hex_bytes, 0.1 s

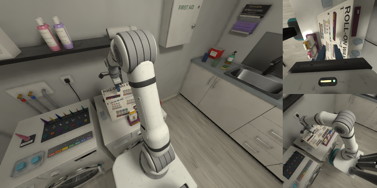R -184 498 550, 0 100 2, -46 -2 89, 28. Base. Camera 787, 0 71 70, 100 0 0

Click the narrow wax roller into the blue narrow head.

8629217E07FB7F780EBF7800800800
